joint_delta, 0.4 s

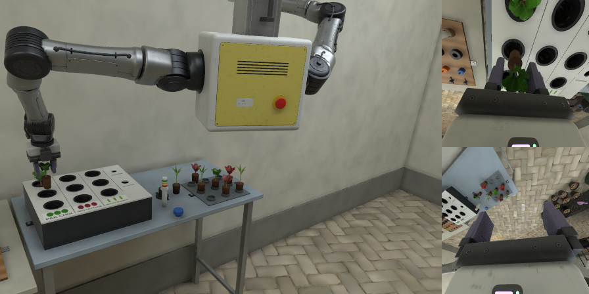R joints 130 38 -112 83 120 -98 41, 545 -248 654, 0 0 -100, 0 -100 0, 94. L joints 52 105 -100 105 84 -35 24, 224 639 194, 13 3 -99, 35 -94 1, 40. Torso joints 513. Base. Camera -1007 407 706, 90 -29 -33, -29 -96 7

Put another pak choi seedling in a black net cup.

L496493493490501511497499 B500500500
